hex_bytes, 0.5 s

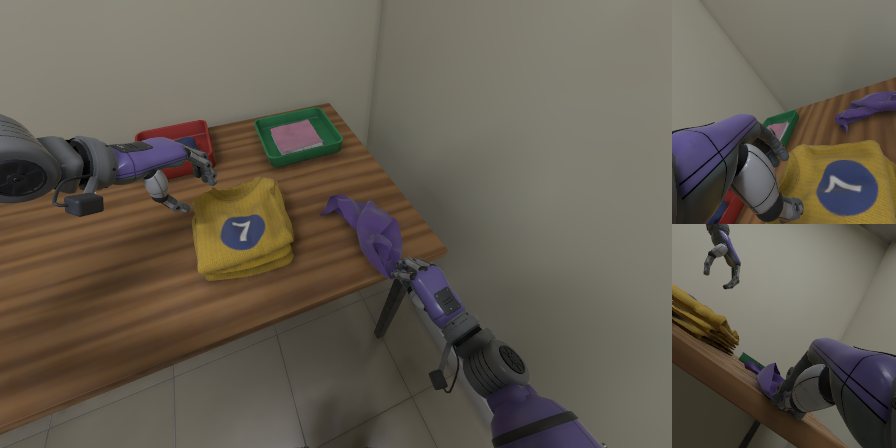R 131 497 259, -38 61 69, -30 -79 54, 0, tips 11 47 124, 22 48 125, 3 55 129, -13 47 122. L -248 327 331, 11 97 20, -48 23 -85, 49, tips 15 -15 124, 21 -79 125, 4 -79 125, -13 -79 121. Base. Head 0 52. Camera 505, 0 78 62, 100 0 0

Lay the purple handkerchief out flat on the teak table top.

8018507A5800800800FF98008008008008008008008008008008008008008008008008008007D0800800800800800800800800800800800800800800800800800
